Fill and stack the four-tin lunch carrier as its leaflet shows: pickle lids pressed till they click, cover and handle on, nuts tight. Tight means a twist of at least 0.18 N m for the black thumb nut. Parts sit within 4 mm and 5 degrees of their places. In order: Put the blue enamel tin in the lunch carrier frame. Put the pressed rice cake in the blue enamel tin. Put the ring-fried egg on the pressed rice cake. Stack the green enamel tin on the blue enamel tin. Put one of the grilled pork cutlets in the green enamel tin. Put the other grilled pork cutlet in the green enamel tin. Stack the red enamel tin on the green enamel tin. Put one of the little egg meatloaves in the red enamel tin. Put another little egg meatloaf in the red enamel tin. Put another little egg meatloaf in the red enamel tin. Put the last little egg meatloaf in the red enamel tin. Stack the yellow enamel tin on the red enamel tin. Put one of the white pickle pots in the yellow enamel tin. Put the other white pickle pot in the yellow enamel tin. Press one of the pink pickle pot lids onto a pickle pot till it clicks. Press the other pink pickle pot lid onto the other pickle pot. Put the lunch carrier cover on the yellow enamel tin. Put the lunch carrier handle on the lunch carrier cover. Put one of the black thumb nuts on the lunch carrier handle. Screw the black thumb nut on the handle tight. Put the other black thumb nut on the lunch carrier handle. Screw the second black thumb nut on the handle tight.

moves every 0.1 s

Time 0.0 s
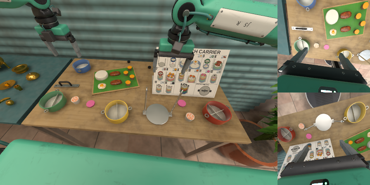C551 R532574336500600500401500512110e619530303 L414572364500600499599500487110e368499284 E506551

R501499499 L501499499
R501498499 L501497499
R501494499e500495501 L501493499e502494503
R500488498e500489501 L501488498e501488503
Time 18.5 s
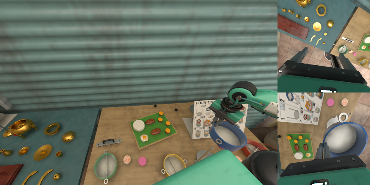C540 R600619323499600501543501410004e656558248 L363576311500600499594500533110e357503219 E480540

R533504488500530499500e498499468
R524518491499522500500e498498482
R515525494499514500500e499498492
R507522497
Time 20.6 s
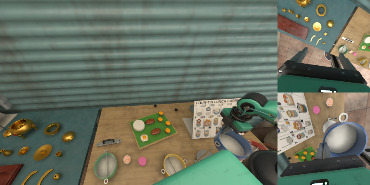C540 R611630319500600501507501400004e655557238 L363576311500600499594500533110e357503219 E480540

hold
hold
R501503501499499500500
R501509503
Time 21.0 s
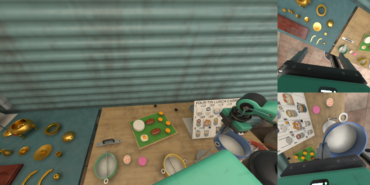C540 R612631320500600500508500400004e655557239 L363576311500600499594500533110e357503220 E480540

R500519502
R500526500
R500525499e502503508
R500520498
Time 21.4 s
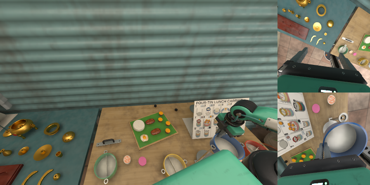C540 R612643320500600500508500400004e656557243 L363576311500600499594500533110e357503219 E480540

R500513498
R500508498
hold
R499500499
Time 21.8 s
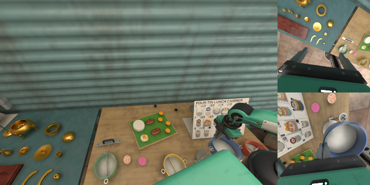C540 R612646320500600500508500400004e656557245 L363576311500600499594500533110e357503219 E480540

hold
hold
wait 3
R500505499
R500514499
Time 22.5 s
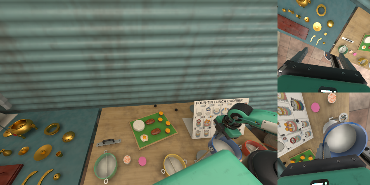C540 R612647321500600500508500400004e656557246 L363576311500600499594500533110e357503219 E480540

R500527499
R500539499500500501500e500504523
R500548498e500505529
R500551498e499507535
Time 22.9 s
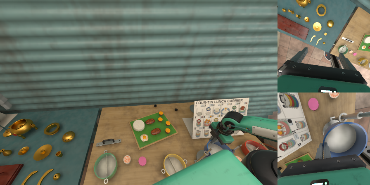C540 R612664320499600500508500400004e656558256 L363576311500600499594500533110e357503219 E480540

R501548499e496505541
R501542499e493502543
R500530498e493501535
R499517498e495503522
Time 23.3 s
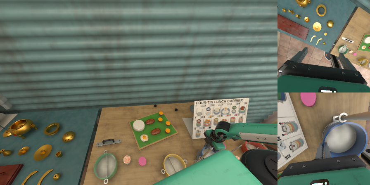C540 R612683320499600500508500400004e654560272 L363576311500600499594500533110e357503219 E480540

R499507498e496501511
hold
hold
hold
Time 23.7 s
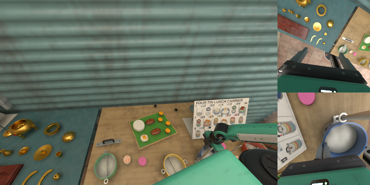C540 R612686320499600500508500400004e654560275 L363576311500600499594500533110e357503219 E480540

hold
hold
hold
hold
R500501499
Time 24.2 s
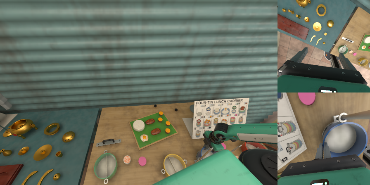C540 R612686320499600500508500400004e654560275 L363576311500600499594500533110e357503219 E480540

R500504500500500499500
R500506500
R500505499
R500502499
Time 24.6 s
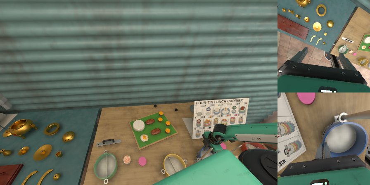C540 R612689320500600500508500400004e653561278 L363576311500600499594500533110e357503219 E480540

R500500499500500500512
hold
hold
hold
R499499499
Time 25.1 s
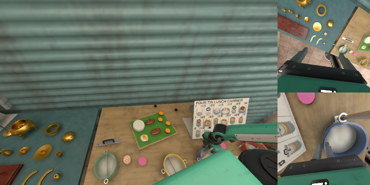C540 R612689320500600500508500400016e653561278 L363576311500600499594500533110e357503219 E480540

hold
hold
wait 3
R500493499
R500485499
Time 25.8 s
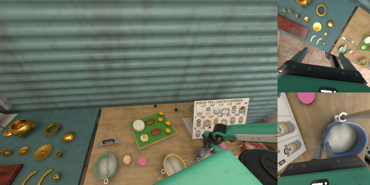C540 R612688320500600500508500400016e653561277 L363576311500600499594500533110e357503219 E480540

R499477499
R496473500
R486476505500498500500
R473483510500495500500
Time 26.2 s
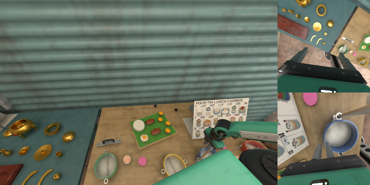C540 R609677322500600500509500400016e654558271 L363576311500600499594500533110e357503220 E480540

R460491517500493500500
R451498521500492500540
R447501522500491500540
R448502521500491500540
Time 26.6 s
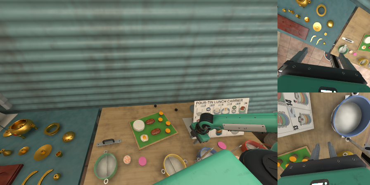C540 R589676330500600500521500402040e650564288 L363576311500600499594500533110e357503219 E480540

R448502521500491500540
R447502521500491500540e470515552
R446502521500491500532e466513551
R448502522501491500500e462512548
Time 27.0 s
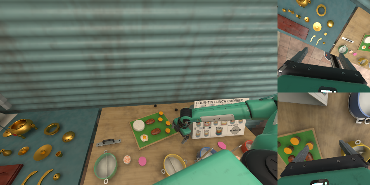C540 R565677341501600500535500406110e637571310 L363576311500600499594500533110e357503219 E480540

R447503521501491500500
R448502521500491500500
R447502521500491500500
R448503521500491500500
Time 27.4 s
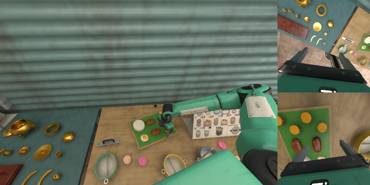C540 R542678350501600500547500412110e619576328 L363576310500600499594500533110e358503218 E480540

R447503522500491501500e452509531
R447502522500491501500e451507528
R448502521501491500500e450508524
R449503521501491500500e450509520
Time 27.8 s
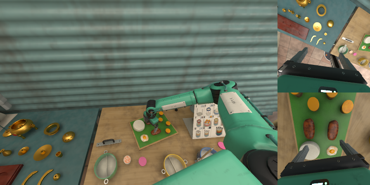C540 R518680361501600500559499419110e598580341 L363576310500600499594500533110e358503218 E480540

R454505519501492501500e452509516
R462508516500493501500e459510511
R476510510500495500500
R489510504
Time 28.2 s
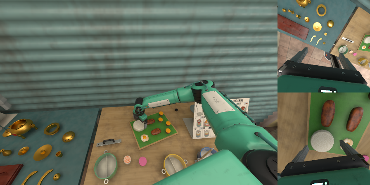C540 R501684368501600499568499426110e581584346 L363576310500600499594500533110e358503218 E480540

R498506501
hold
hold
hold
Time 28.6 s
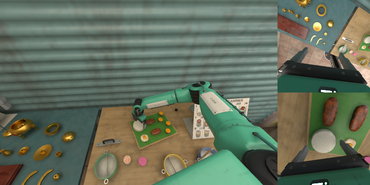C540 R500685368500600500568500426110e579585346 L363576310500600499594500533110e358503218 E480540

hold
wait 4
R501500500
R501503500501499501500
R501505499
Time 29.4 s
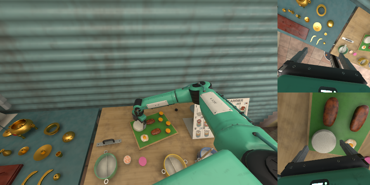C540 R500686369500600500568500427110e579585346 L363576310500600499594500533110e358503218 E480540

R501505499500499500500
R501505499
R500505499
R500505499
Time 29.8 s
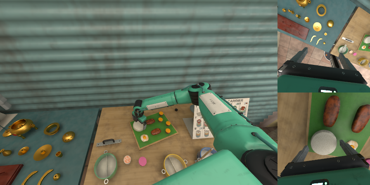C540 R500689369500600500569500427110e579587346 L363576310500600499594500533110e358503218 E480540

R501504499
R501504499
R501505500
R501505500
